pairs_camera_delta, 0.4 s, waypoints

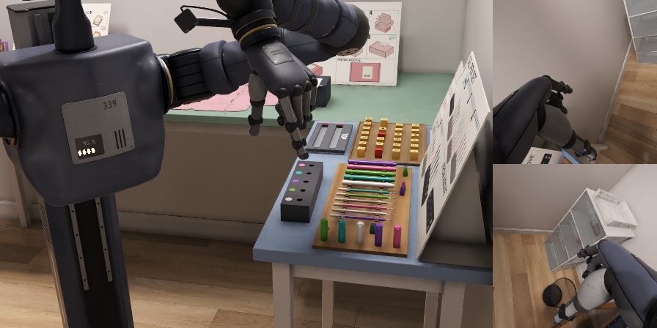R -397 146 674, 5 92 40, 55 31 -78, 72, tips 15 -12 123, 16 105 124, 6 44 75, -10 40 67, -21 39 59. L 45 -35 873, 5 92 40, -55 -31 78, 72, tips 15 12 123, 16 -105 124, 6 -44 75, -10 -40 66, -21 -39 60. Base. Camera 615, -5 -92 -39

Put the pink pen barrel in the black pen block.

R: position x=+3 y=+0 z=-1 rotation rx=+0.0 ry=+0.0 rz=+0.1 grip=-1 thumb thumb_x=+0 thumb_y=+0 thumb_z=+0 index index_x=+0 index_y=+0 index_z=+0 middle middle_x=+0 middle_y=+0 middle_z=+0 ring ring_x=+0 ring_y=+0 ring_z=-1 little little_x=+0 little_y=+0 little_z=+1 | L: position x=+2 y=+0 z=+1 rotation rx=-0.1 ry=+0.0 rz=+0.1 grip=-1 thumb thumb_x=+0 thumb_y=+0 thumb_z=+0 index index_x=+0 index_y=+0 index_z=+0 middle middle_x=+0 middle_y=+0 middle_z=+0 ring ring_x=+0 ring_y=+0 ring_z=+0 little little_x=-1 little_y=+0 little_z=+0 | base forward=-19 left=+0 turn_left=-0.6
